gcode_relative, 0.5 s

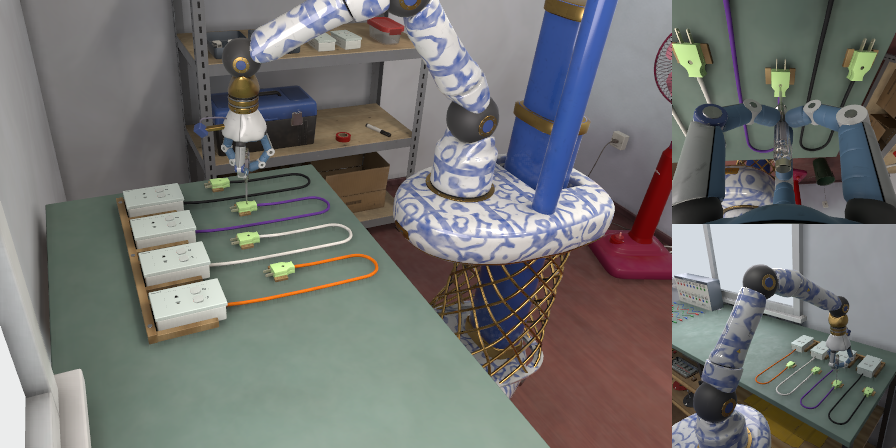R 538 -119 96, -1 -7 -100, -47 -88 7, 8, tips 0 -13 131, 9 5 131, -11 7 131. Base. Camera 831 964 686, -36 -76 -54, -92 40 5

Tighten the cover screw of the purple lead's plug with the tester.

G91 G1 X-0.9 Y0.3 Z-0.1 A0.1 B-0.3 C-56.1 S0.0
